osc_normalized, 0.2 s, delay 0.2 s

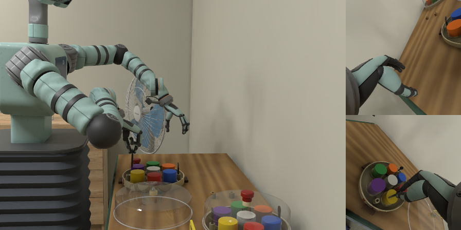R 329 -94 974, 0 0 -100, 100 -6 0, 0, tips 13 33 105, 14 46 106, 5 37 58. L 504 193 978, 0 -1 -100, -87 49 0, 60, tips 13 -3 105, 17 -76 106, 3 -76 105. Base. Camera 348 -1365 1330, 9 98 -18, 100 -9 2

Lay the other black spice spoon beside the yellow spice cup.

[-0.023, 0.028, -0.075, 0.000, 0.000, 0.000, 1.00, 0.000, 0.000, 0.000, 0.000, 0.000, 0.000, 0.000, 0.000, 0.000, 0.000, 0.000, 0.000, 0.000, 0.000, 0.000, -0.49, 0.000, 0.000, 0.000, 0.000, 0.000, 0.000, 0.000, 0.000, 0.000, 0.000, 0.000, 0.000]
